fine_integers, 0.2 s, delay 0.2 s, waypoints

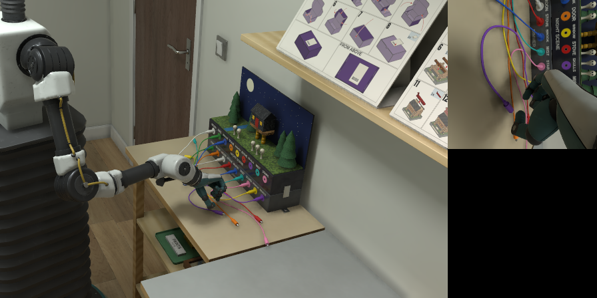R 443 -426 36, 28 -52 -81, 89 46 0, 11, tips 17 29 106, 17 66 107, 7 43 74, -10 40 66, -21 39 59. Base. Camera -600 -1553 1067, 60 65 -47, 76 -65 8
44296,-42556,3585,13289,21963,-4322,1086,1724,2866,10621,1741,6584,10743,652,4318,7407,-966,4006,6621,-2137,3891,5936,0,0,0

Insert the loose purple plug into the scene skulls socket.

44928,-43356,585,13291,21969,-4325,1129,1718,2862,10613,1716,6578,10732,651,4323,7422,-968,4009,6636,-2136,3896,5878,5,-23,-3
